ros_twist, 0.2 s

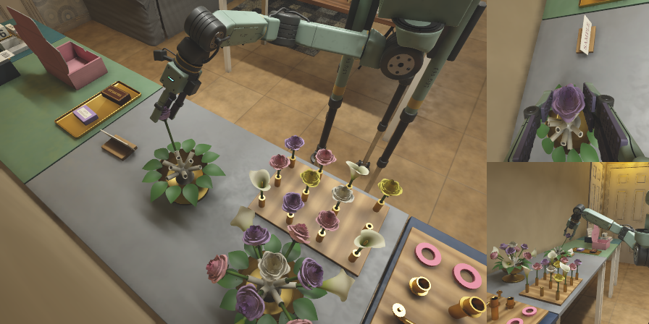R 633 -582 227, 32 -48 -82, -91 9 -41, 45. Base. Camera 1098 -185 737, -57 -22 -79, -32 95 -3

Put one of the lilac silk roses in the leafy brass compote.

twist: {linear: {x: 0.013, y: 0.013, z: -0.030}, angular: {x: 0.00, y: 0.00, z: 0.00}}
gripper: {position: 0.043}
cmd_vel: {linear: {x: 0.000, y: 0.000}, angular: {z: 0.00}}
